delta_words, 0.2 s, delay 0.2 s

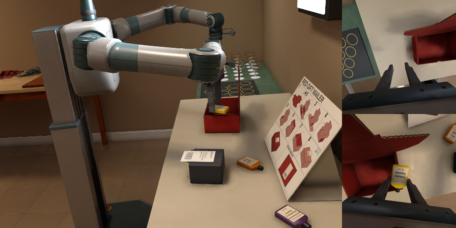R 142 508 1362, -1 100 -1, -52 -1 -86, 55. L 202 430 1688, 0 100 1, -20 1 -98, 41. Base. Camera 632, -4 36 93, 99 11 0

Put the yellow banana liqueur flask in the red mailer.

R right 55 down 5 away 103 tipaway 1 ccw 19 close 8 L right 0 B500500500
